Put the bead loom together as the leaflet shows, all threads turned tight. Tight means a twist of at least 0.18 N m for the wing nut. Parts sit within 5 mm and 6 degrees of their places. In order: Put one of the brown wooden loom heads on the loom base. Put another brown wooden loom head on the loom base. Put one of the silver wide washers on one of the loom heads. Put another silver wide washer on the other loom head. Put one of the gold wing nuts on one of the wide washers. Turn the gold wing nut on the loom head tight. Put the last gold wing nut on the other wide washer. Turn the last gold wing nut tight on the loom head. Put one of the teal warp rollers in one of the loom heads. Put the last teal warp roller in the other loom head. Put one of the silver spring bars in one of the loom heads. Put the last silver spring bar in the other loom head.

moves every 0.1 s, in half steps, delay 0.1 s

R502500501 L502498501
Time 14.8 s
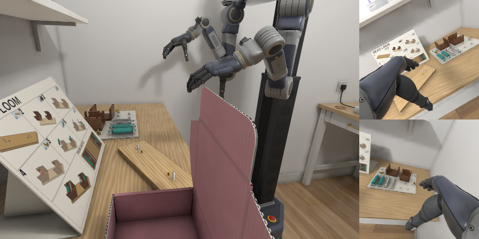C520 R494517540488593465401489507096t515488623i521606624m504606625r487607622l472604602e568537568 L521535428473593523596525512096t515512623i521394624m504394625r487393622l472396602e600537466

B503502504
B511508514
B521517528
B530526542
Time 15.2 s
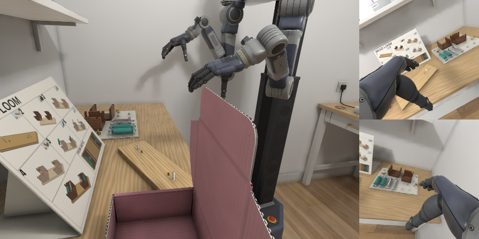C520 R492517535488593464401489504096t515488623i521606624m504606625r487607622l472604602e565537566 L523534424472593522596525515096t515512623i521394624m504394625r487393622l472396602e600537464

R496500486 B537532552
B543537559
B545540564
B545541565
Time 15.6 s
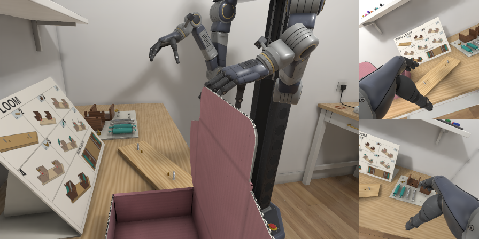C520 R481517495495593463401489487096t515488623i521606624m504606625r487607622l472604602e550537541 L529535390469593518592525531096t515512623i521394624m504394625r487393622l472396602e600537445

B544538562
B540534556
B534529548
B526523537
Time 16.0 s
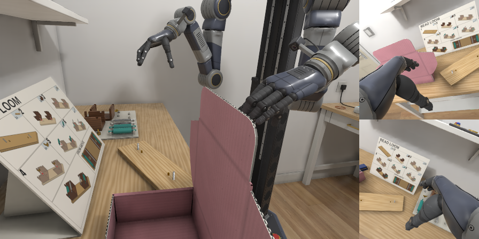C520 R477517447502593463406489468096t515488623i521606624m504606625r487607622l472604602e535537502 L546536353466593511584525548096t515512623i521394624m504394625r487393622l472396602e604537420

B517514523
B507505509
hold
hold
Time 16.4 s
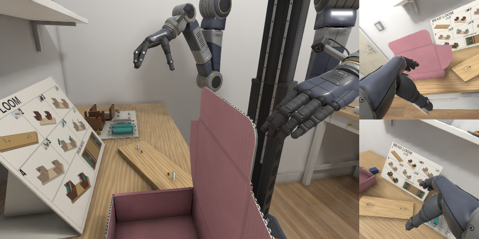C520 R478517437504593463407489464096t515488623i521606624m504606625r487607622l472604602e533537494 L551535347465593510582525552096t515512623i521394624m504394625r487393622l472396602e606537415

hold
hold
hold
hold
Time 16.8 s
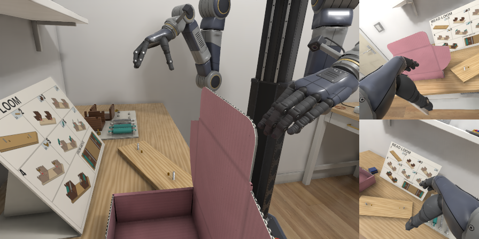C520 R478517437504593463407489464096t515488623i521606624m504606625r487607622l472604602e533537494 L550535347465593510582525552096t515512623i521394624m504394625r487393622l472396602e606537415

hold
L502498506
hold
hold
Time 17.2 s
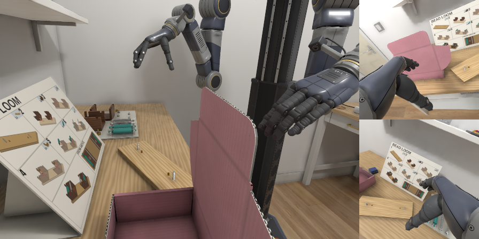C520 R478517438504593463407489464096t515488623i521606624m504606625r487607622l472604602e533537494 L550535347465593510582525552096t515512623i521394624m504394625r487393622l472396602e606537415

R500508500e499508498 L500506500e499508498
R500520500e499520498 L500520500e499520498
R501532502e499534498 L501532502e502534499
R502542503e505540504 L502542503e501540502
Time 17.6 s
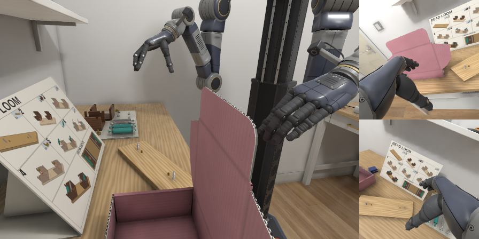C520 R478520437504593463407489464096t515488623i521606624m504606625r487607622l472604602e533539494 L550539347465593510582525552096t515512623i521394624m504394625r487393622l472396602e606539415

R502552503e516542511 L502552503e500542507
R501548502e510540507 L501548502e501542504
R501540502e500540500 L501540502e499540498
R501538502e496540498 L501536502e500540497
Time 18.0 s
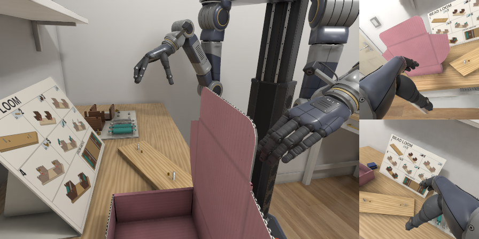C520 R478531437504593463407489464096t515488623i521606624m504606625r487607622l472604602e535548495 L550549347465593510582525552096t515512623i521394624m504394625r487393622l472396602e606548416

R501538502e496540498 L501538502e500540497
R501540502e500540500 L501540502e499540498
R501540502e501540502 L501540502e500540500
R501538502e500540500 L501538502e499540498
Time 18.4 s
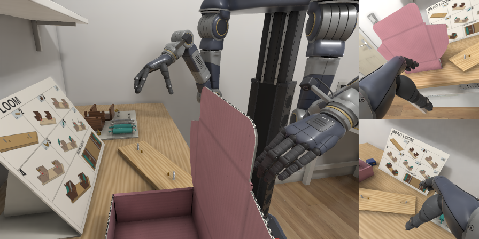C520 R478541437504593463407489464096t515488623i521606624m504606625r487607622l472604602e535560495 L550559347465593510582525552096t515512623i521394624m504394625r487393622l472396602e606560416

R501536502e498540497 L501536502e500540497
R501536502e495540496 L501534502e499540496
R501528502e486540491 L501528502e498540491
R501516502e484528489 L500516503e498528491
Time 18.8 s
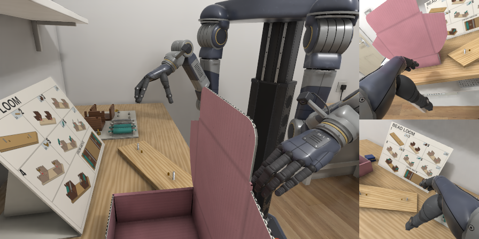C520 R478548437504593463407489464096t515488623i521606624m504606625r487607622l472604602e535566495 L550566347465593510582525552096t515512623i521394624m504394625r487393622l472396602e606566416

R501504502
hold
hold
hold
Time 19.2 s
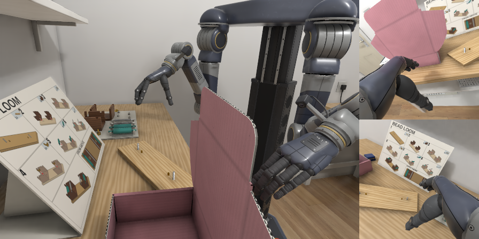C520 R478549437504593463407489464096t515488623i521606624m504606625r487607622l472604602e532570494 L550567347465593510582525552096t515512623i521394624m504394625r487393622l472396602e606570415

hold
E492500
E469499
E436499
E404498
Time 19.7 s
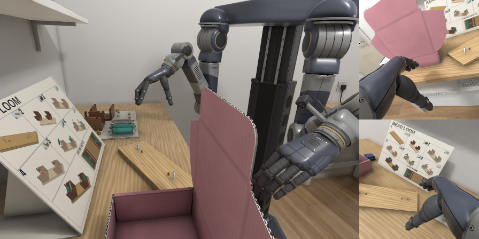C520 R478549437504593463407489464096t515488623i521606624m504606625r487607622l472604602e533570494 L550568347465593510582525552096t515512623i521394624m504394625r487393622l472396602e606570415

E382498
E375498
E386498
E412498
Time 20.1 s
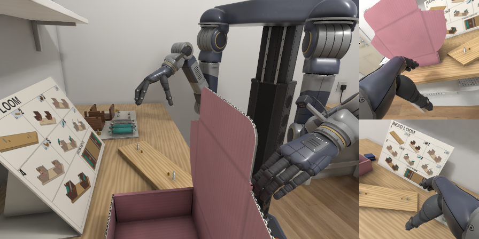C520 R478549437504593463407489464096t515488623i521606624m504606625r487607622l472604602e533570494 L550568347465593510582525552096t515512623i521394624m504394625r487393622l472396602e606570415

E448499
hold
hold
hold
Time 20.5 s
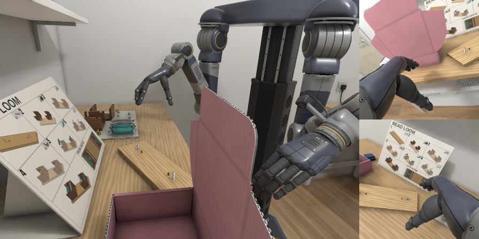C520 R478549437504593463407489464096t515488623i521606624m504606625r487607622l472604602e533570494 L550568347465593510582525552096t515512623i521394624m504394625r487393622l472396602e606570415

hold
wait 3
Rt500496499i500505498m500502499r500501500
Rt498488494i500514493m500509495r500506497l500502498
Rt501482489i500516489m500515490r500513492l499509494
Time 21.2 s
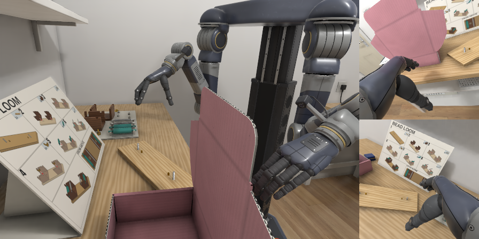C520 R478549437504593463407489464096t515486622i521608623m504608625r487607622l472604602e533570494 L550568347465593510582525552096t515512623i521394624m504394625r487393622l472396602e606570415

Rt502481486i500519485m500516488r500516489l499513490
Rt500487489m500515488r500516487l497519483
Rt500493493m500510492l498513487
Rt497498498r500507494
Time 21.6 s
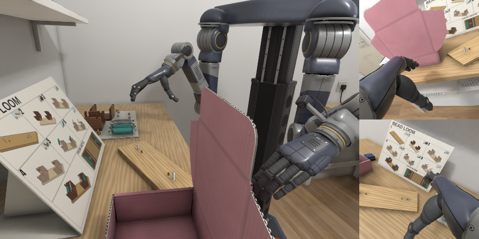C520 R478549437504593463407489464096t515465608i521628608m504627611r487626608l470620589e533570494 L550568347465593510582525552096t515512623i521394624m504394625r487393622l472396602e606570415

Rt500499499l500503496
R498498504500502500500t500504504i500494505m500495505r500496504l502495505
R484498512498508502500t501512509i500488510m500488510r500489510
R467498522496518504500t501507506i500498501m500499500r500494505l501497503
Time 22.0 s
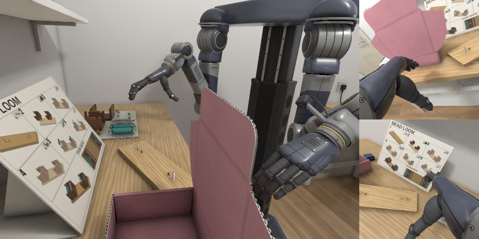C520 R477549438503593463407489465096t515466609i521626610m504627611r487628607l471620589e532570494 L550568347465593510582525552096t515512623i521394624m504394625r487393622l472396602e606570415

R444498536493532505500t500511506i500495502m500498500r500495504l500499501
R424500546493546511500t500499500i500496503m500496503r500497502l500499501
R418506551490556515500t500499499i500497503m500496504
R418510551490560517500t500498499i500497503m500496504r500498501
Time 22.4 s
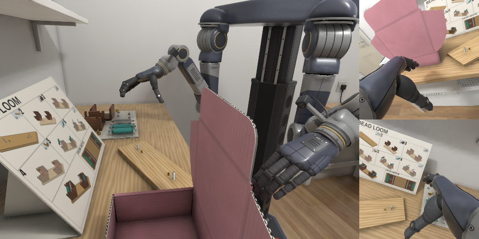C520 R463549446487590459402482493096t515474615i521620615m504622615r487620614l472615594e534570494 L550568347465593510582525552096t515512623i521394624m504394625r487393622l472396602e606570415

R416512549492564519500t500501501m500498502
R414516546494566517500i500499501
R412520546497568512500t500502501
R412522546497568506500t500506503i500495502m500497501
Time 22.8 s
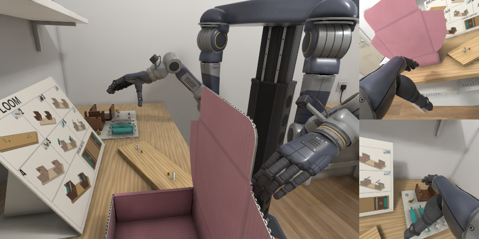C520 R440553458456585471416472546096t515475616i521618617m504619618r487619614l472615594e534570494 L550568347465593510582525552096t515512623i521394624m504394625r487393622l472396602e606570415

R414522544494568499500t500501500i500499500m500499500
R414524544493566493500i500501500
R417528543489564487500i500503499
R419532543485562486500m500501500
